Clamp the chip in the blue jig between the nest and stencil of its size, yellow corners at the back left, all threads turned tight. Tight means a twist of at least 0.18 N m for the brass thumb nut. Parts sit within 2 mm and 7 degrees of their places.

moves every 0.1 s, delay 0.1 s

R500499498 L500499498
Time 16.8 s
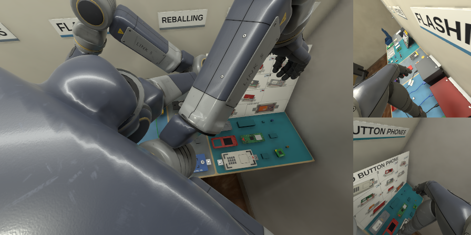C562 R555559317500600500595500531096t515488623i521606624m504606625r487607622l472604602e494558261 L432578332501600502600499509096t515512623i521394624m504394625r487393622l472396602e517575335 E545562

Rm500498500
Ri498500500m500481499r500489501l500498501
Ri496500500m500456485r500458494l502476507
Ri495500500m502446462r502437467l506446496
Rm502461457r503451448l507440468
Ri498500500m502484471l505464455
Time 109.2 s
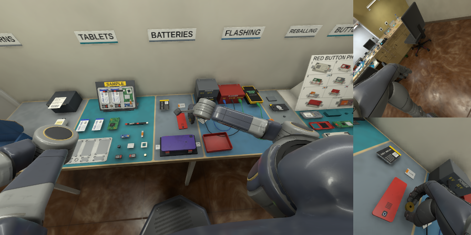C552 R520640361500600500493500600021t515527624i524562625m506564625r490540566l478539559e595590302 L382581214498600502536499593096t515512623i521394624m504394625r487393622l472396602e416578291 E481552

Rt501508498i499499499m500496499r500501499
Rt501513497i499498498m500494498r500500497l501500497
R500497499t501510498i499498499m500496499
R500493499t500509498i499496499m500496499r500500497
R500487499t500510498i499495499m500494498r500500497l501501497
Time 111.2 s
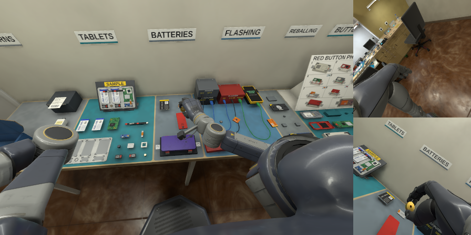C552 R508615358477577559472436572017t516530624i524561625m506563625r490542556l478542551e601600280 L382581214498600502536499593096t515512623i521394624m504394625r487393622l472396602e416578291 E481552

B497492494
B495483488
B492473481
B489465475
B487458470
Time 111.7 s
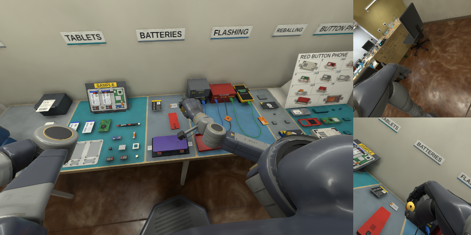C552 R508616358477577559472437572017t516530624i524561625m506563625r490543556l478542551e602600280 L383581214499600502536499593096t515512623i521394624m504394625r487393622l472396602e417578291 E481552

Rt500515496m500491496r500501500 B485452465
B482446460
B480442457
B479439455
B479437454
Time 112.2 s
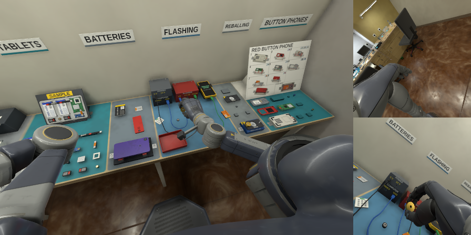C552 R508616358477577559472436572017t515529624i524561625m506562625r490543556l478542551e601600280 L382581214498600502536499593096t515512623i521394624m504394625r487393622l472396602e416578291 E481552

B479436453
B479437453
B479439455
B480442457
B482446460
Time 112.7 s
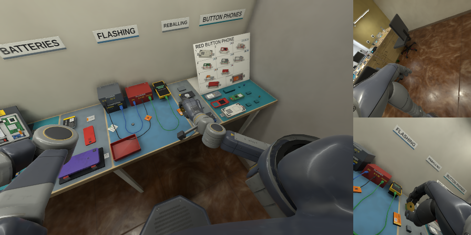C552 R507616358477577559472436572017t515529624i524561625m506562625r490543556l478542551e600600280 L382581214498600502536499593096t515512623i521394624m504394625r487393622l472396602e415578291 E481552

B484451464
B486457468
B488464473
B491472480
B494480486
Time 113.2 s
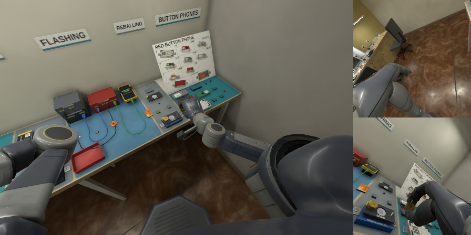C552 R507616358477577559472436572017t515529624i524561625m506562625r490543556l478542551e599600280 L382580214498600502536499593096t515512623i521394624m504394625r487393622l472396602e414578291 E481552

B497489492
hold
hold
hold
hold
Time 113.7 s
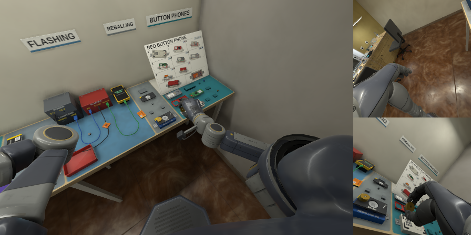C552 R508616358477577559472437572017t515529624i524561625m506562625r490543556l478542551e601600281 L382581214499600502536499593096t515512623i521394624m504394625r487393622l472396602e416578291 E481552

hold
hold
hold
hold
R492496504496498497500
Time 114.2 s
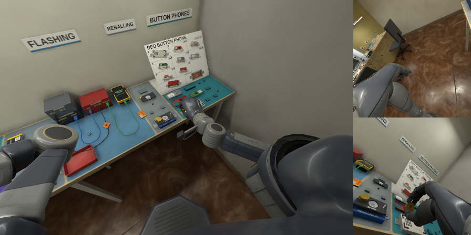C552 R508616358477577559472436572017t515529624i524561625m506562625r490543556l478542551e601600280 L382581214498600502536499593096t515512623i521394624m504394625r487393622l472396602e416578291 E481552

R484494508492496493500
R479495511487493488500
R479497512483490485500
R479500511480488485500
R480504510478487486500
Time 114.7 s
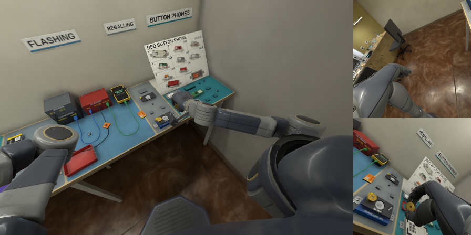C552 R498615363490594533449466579017t515529624i524561625m506562625r490543556l478542551e595577310 L382581214498600502536499593096t515512623i521394624m504394625r487393622l472396602e416578291 E481552

R481512508479487487500e473465534
R483526507480488490500
R489530505485492493500
R496523502493496497500
R500514498
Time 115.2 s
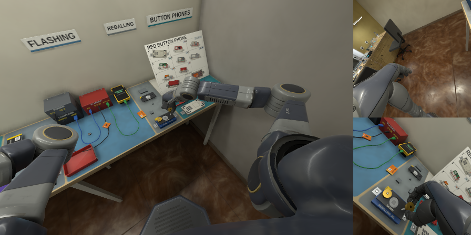C552 R491627366503600503432500574017t515529624i524561625m506562625r490543556l478542551e583568322 L382581214498600502536499593096t515512623i521394624m504394625r487393622l472396602e416578291 E481552

hold
hold
hold
hold
R500500500
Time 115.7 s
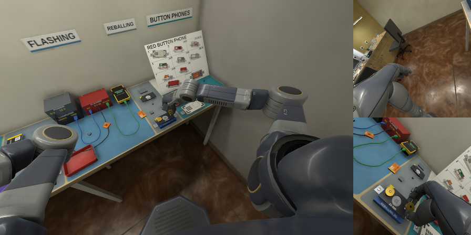C552 R491628366502600503432499574017t515529624i524561625m506562625r490543556l478542551e583569322 L382581214498600502536499593096t515512623i521394624m504394625r487393622l472396602e416578291 E481552

R500501500499500499500
R500503499
R500504499
R500505499
R500506499
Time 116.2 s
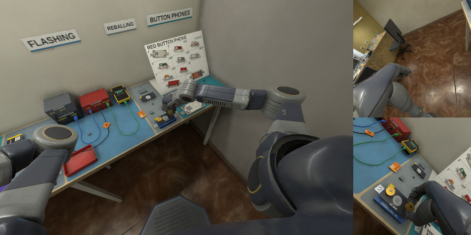C552 R491630366503600502432501573017t515529624i524561625m506562625r490543556l478542551e582570322 L382581214498600502536499593096t515512623i521394624m504394625r487393622l472396602e416578291 E481552

R501505499
R501504499
R500502499
hold
hold
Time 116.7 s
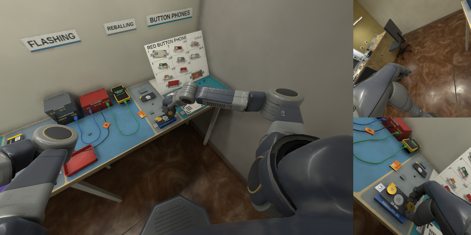C552 R491632366503600502432501574017t515529624i524560625m506562625r490543556l478542551e582572322 L382581214498600502536499593096t515512623i521394624m504394625r487393622l472396602e416578291 E481552

Rt501512496i499496499m499493497
Rt500504499i500499500m500498499
Rt500499500i500501500m500501500
Rt500498500i500502500m501502500
Rt500497500i500503500m500503500
Rt500497500i500504500m500503500
Rt500498500i500504500m500503500r500499501l500500501
Ri500504500r500498503l500498504
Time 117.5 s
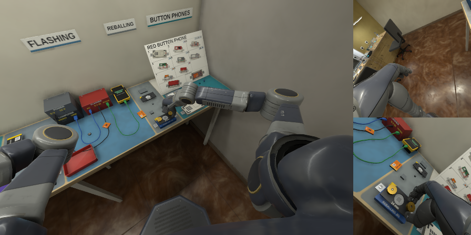C552 R491633366503600502432501574026t515525624i524565625m506567625r490543556l478542551e582572322 L382581214498600502536499593096t515512623i521394624m504394625r487393622l472396602e416578291 E481552

R502499501t501500500r500499503l500499503
R511498510499500502500r500499506l501498505e507496497
R518498518498500503500l500500503e510495495
R503499512l500500503
R482499500499500501500r500500502
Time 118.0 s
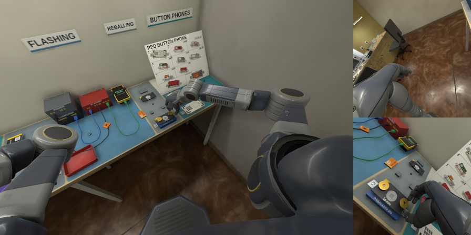C552 R494632371500600500432500574028t515525624i524568625m506568625r490541563l478540557e584571321 L382581214498600502536499593096t515512623i521394624m504394625r487393622l472396602e415578291 E481552

R473499484r500500502l501500502
R477499473r500500502
R489499472t507507500e499502500
R507499481t505508500m500501501r500499501l500499501e510499495
R522500498t501502500e517497491
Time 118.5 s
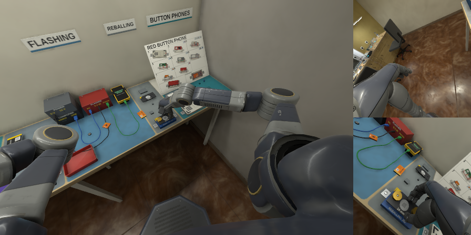C552 R488632362500600500432500573027t516526624i524568625m506568625r490541566l479540559e582572322 L382581214498600502536499593096t515512623i521394624m504394625r487393622l472396602e416578291 E481552

R529500514e518495490
R524500525t499499500
R512501526i499499500m499493498
R493500515i498495500m500498499
R477499500
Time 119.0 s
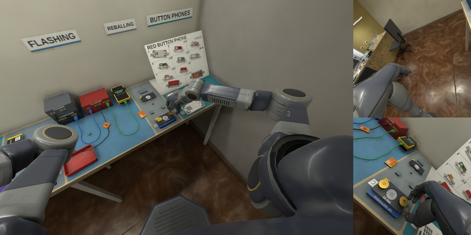C552 R494632371500600499432501573027t515525624i524568625m506568625r490540566l478539560e584570321 L382581214498600502536499593096t515512623i521394624m504394625r487393622l472396602e415578291 E481552

R473499485i500499500e483500510
R477499474i501500500
R489499471t509506500
R506499481t508508499i500501500
R522500498t502502500
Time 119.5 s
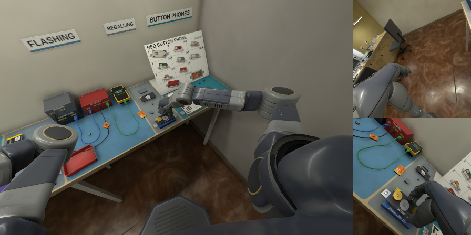C552 R488632362500600500432500573027t516526624i524568626m507568625r490540566l478539560e582571322 L382581214498600502536499593096t515512623i521394624m504394625r487393622l472396602e416578291 E481552

R529500514t499500500e518495490
R524500524e509492496
R512501526m499493499e498494503
R494500516i499495499m499498500
R478499501
